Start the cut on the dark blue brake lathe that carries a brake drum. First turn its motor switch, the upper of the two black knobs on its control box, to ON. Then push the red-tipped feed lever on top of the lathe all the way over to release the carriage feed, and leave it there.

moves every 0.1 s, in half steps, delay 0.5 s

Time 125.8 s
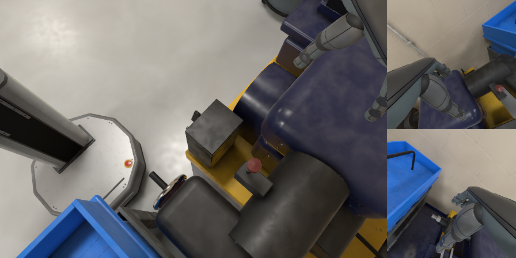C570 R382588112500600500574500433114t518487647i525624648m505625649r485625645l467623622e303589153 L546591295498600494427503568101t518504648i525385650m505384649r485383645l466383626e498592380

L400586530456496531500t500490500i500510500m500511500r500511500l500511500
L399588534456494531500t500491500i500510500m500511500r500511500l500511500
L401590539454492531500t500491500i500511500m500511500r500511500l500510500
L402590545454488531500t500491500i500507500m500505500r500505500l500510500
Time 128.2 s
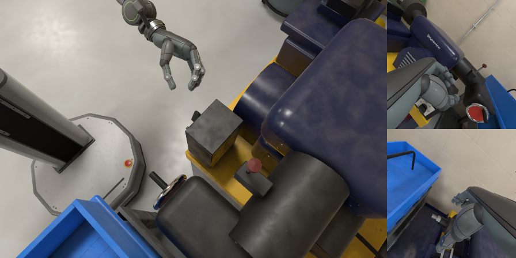C570 R382588112500600500574500433114t518487647i525624648m505625649r485625645l467623622e304590153 L483659335506520402400495493031t518469648i525420649m505419649r485419645l467416630e398625445

L476576511478454519500
L482576502478454519500
L487576494476454519500
L493576487478456519500
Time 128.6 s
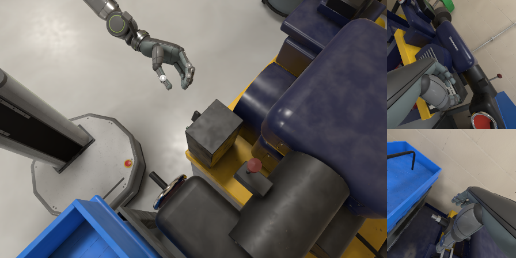C570 R382588112500600500574500433114t518487647i525624648m505625649r485625645l467623622e304590153 L479669341529511405406482470031t518469648i525420649m505419649r485419645l467416630e377635436

L500568484478458517500
L504560482482464516500
L506548485486470512500
L508536487489478509500
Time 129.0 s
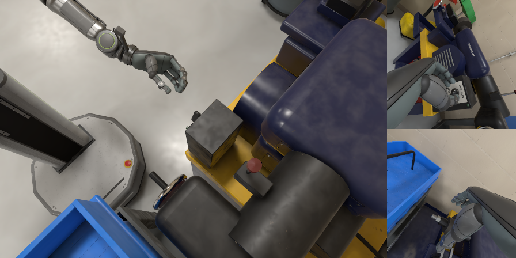C570 R382588112500600500574500433114t518487647i525624648m505625649r485625645l467623622e304590153 L476682344553504415420467449031t518469648i525420649m505419649r485419645l467416630e359646416

L505524493493486505500
hold
hold
hold
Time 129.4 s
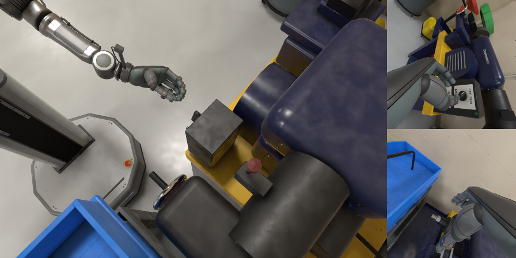C570 R382588112500600500574500433114t518487647i525624648m505625649r485625645l467623622e304590153 L477691342568500427434456439031t518469648i525420649m505419649r485419645l467416630e355651404

hold
hold
hold
hold
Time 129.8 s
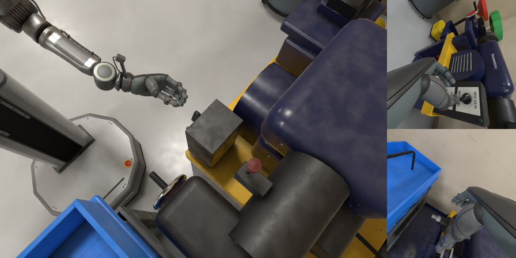C570 R382588112500600500574500433114t518487647i525624648m505625649r485625645l467623622e304590153 L478695340575500434442450435031t518469648i525420649m505419649r485419645l467416630e355654397

L501498506
hold
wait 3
L512498487
L523494473
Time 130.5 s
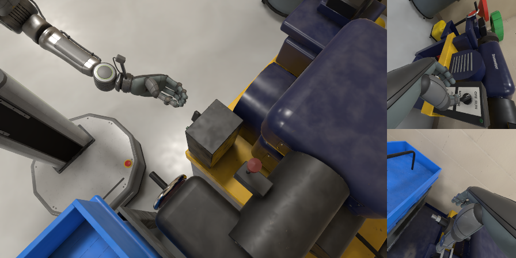C570 R382588112500600500574500433114t518487647i525624648m505625649r485625645l467623622e304590153 L478696340575500434443450435031t518469648i525420649m505419649r485419645l467416630e355654397

L538492454500502500500
L547490445t500499501m500502500r500502500l500502500
L551492444t500496501i500504501m500505500r500505500l500505500
L551494448500502502500t500495500i500504500m500505500l500505500
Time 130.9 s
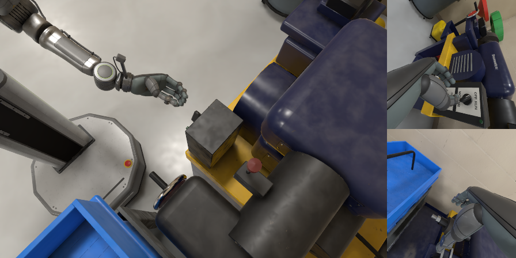C570 R382588112500600500574500433114t518487647i525624648m505625649r485625645l467623622e304590153 L478695341575500434443450435031t518469648i525420649m505419649r485419645l467416630e355654397

L543496459t500494500i500505500m500506500r500505500l500505500
L534498470t500494500i500506500m500506500r500505500l500505500
L520498482t500495500i500505500m500506500r500505500l500505500
L511500493500500498500t500495500i500505500m500506500r500505500l500505500
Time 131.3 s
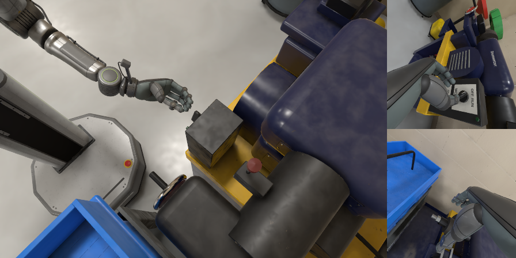C570 R382588112500600500574500433114t518487647i525624648m505625649r485625645l467623622e304590153 L483694334575500433442450435031t518468648i525420649m505420649r485420645l467417630e359657394

L504500498509500491500i500506500m500506500r500505500l501505500
L502500502518500484500t500500499i500505500m500506500r500505500l501505500
L500500502527500475500i500506500m500503500r500505500l500505500
L502500502534500470500i500506499m500500499r500505500l500505500
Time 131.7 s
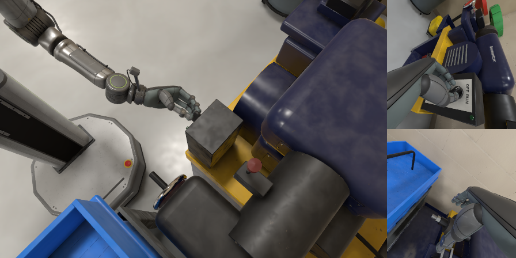C570 R382588112500600500574500433114t518487647i525624648m505625649r485625645l467623622e304590153 L490694327574500433442450436017t518461648i525426649m505428649r485426645l467424630e366661390

L500500502539500464500t501485496i500506497m500503498r500506500l500506500
L500500502543500461500t502472491i499512495m500507497
L498500500548500455500t503462484i499517492m500510495
L500500502550500452500t502465485i499518492m501508496
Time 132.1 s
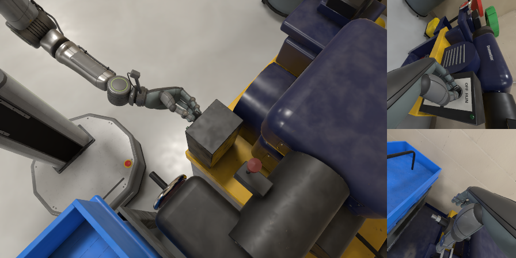C570 R381588112500600500574500433114t518487647i525624648m505625649r485625645l467623622e304590153 L491694327574500433440456433010t518460648i525432650m505434650r485432645l467430630e367662388

L502500502559500445500i498519492m501508496r500501500
L502500502566502439500
L500500502572502434500i498519492
L500500502573502432500
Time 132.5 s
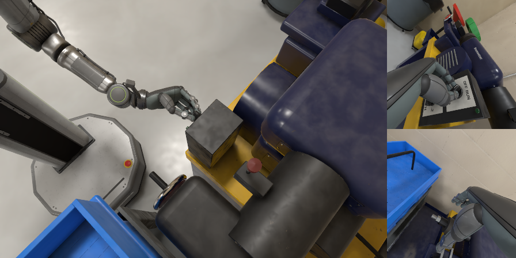C570 R381588112500600500574500433114t518487647i525624648m505625649r485625645l467623622e304590153 L491694327574501433434486426006t519458648i525433649m505436648r485439645l467437630e369663385

L500502502566502439500
L500502502555502448500
L500502502539500464500
Lt501468486i499521491m500510495
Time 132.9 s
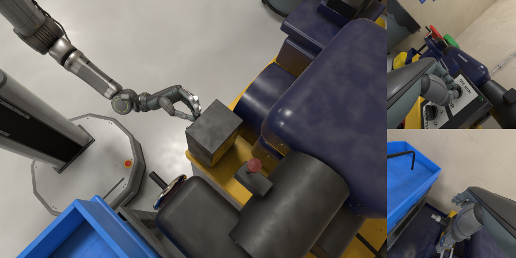C570 R381588112500600500574500433114t518487647i525624648m505625649r485625645l467623622e304590153 L491694327574501433435523428005t520458648i523432649m505436648r485440645l467437630e373664384

L502500504
hold
hold
hold
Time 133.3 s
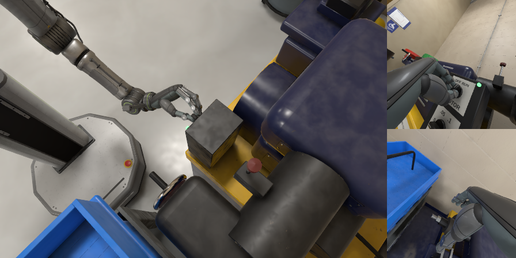C570 R382588112500600500574500433114t518487647i525624648m505625649r485625645l467623622e304590153 L491694326574500433448564443005t520457647i525432650m505436649r485440645l467437630e382665385

Lt499468486
hold
hold
hold
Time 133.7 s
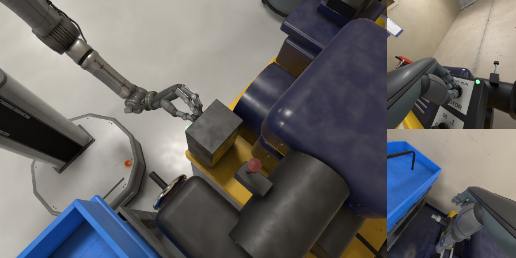C570 R382588112500600500574500433114t518487647i525624648m505625649r485625645l467623622e304590153 L491694326574500433452570447005t520457648i525431650m504436648r485440645l467437630e385666385

hold
hold
hold
hold
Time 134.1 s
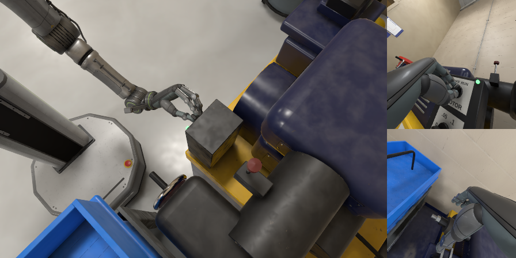C570 R381588112500600500574500433114t518487647i525624648m505625649r485625645l467623622e303590153 L491694326574500433452570447005t520457648i525431650m504436648r485440645l467437630e385666385

Lt498469486
hold
hold
hold
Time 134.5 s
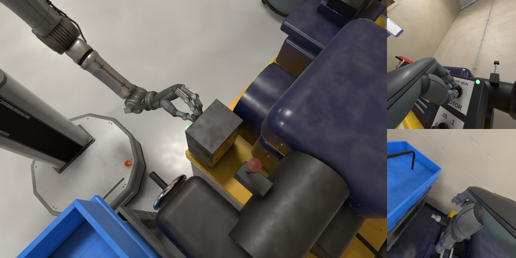C570 R381588112500600500574500433114t518487647i525624648m505625649r485625645l467623622e304590153 L491694326574500433452570447005t520457648i525431650m504436648r485440645l467437630e385666385

hold
hold
hold
hold
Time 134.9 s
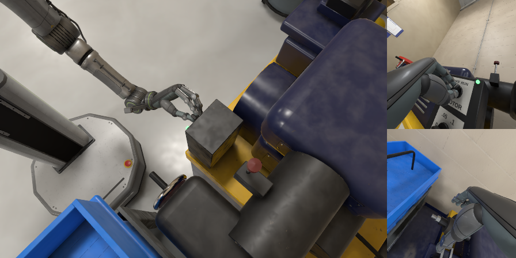C570 R381588112500600500574500433114t518487647i525624648m505625649r485625645l467623622e304590153 L491694326574500433452570447005t520457648i525432650m504436648r485440645l467437630e385666385

Lt497469487m502510495
hold
hold
hold
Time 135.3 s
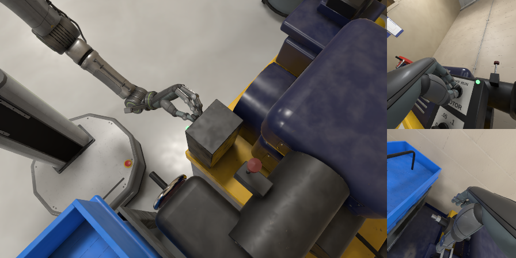C570 R381588112500600500574500433114t518487647i525624648m505625649r485625645l467623622e304590153 L491694326574500433452570447005t520457648i525432650m504436648r485440645l467437630e385666385

hold
hold
hold
hold
